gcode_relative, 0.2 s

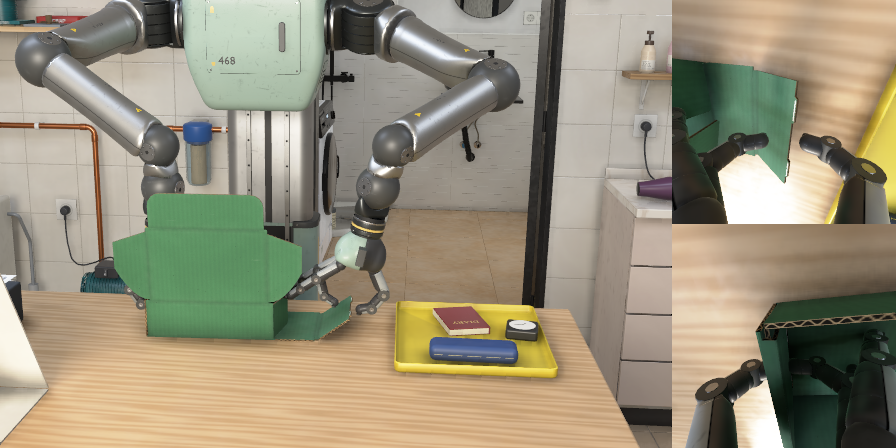R 486 -123 17, 7 -5 -100, 0 100 -5, 4, tips 0 -11 128, 23 91 138, 0 11 129, -23 81 144. L 484 222 35, 0 -23 -97, -3 97 -23, 32, tips 0 26 132, 23 -102 129, 0 -24 130, -23 -103 129. Base. Camera 2025 314 595, -97 -7 -25, -8 100 1

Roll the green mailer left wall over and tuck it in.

T1 G91 G1 X0.0 Y0.0 Z0.0 A0.0 B0.0 C0.0 S0.0
T2 G91 G1 X0.5 Y0.5 Z-18.9 A-3.5 B0.0 C0.0 S33.5
T2 M100 (thumb) 0.0 -3.2 -3.4
